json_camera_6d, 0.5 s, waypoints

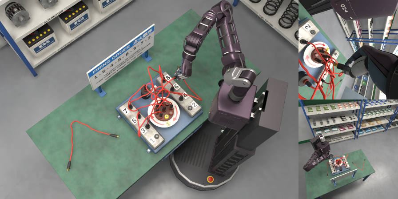R 136 -112 1561, -64 38 66, 36 91 -18, 1, tips 11 30 104, 13 49 105, 6 38 53, -8 36 47, -18 36 43. Base. Camera 1744, 1 -38 -93
{"arm": {"position": [0.136, -0.112, 1.561], "rotation": [0.675, -0.126, 0.727, 0.363, 0.915, -0.178], "gripper": 0.001, "thumb": [0.011, 0.030, 0.104], "index": [0.013, 0.049, 0.105], "middle": [0.006, 0.038, 0.053], "ring": [-0.008, 0.036, 0.047], "little": [-0.018, 0.036, 0.043]}, "base": [0.000, 0.000, 0.000]}

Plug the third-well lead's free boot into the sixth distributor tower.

{"arm": {"position": [0.133, -0.080, 1.659], "rotation": [0.399, -0.252, 0.881, 0.786, 0.590, -0.187], "gripper": 0.000, "thumb": [0.015, 0.053, 0.094], "index": [0.018, 0.029, 0.096], "middle": [0.006, 0.038, 0.053], "ring": [-0.008, 0.036, 0.047], "little": [-0.018, 0.036, 0.043]}, "base": [0.000, 0.000, 0.000]}
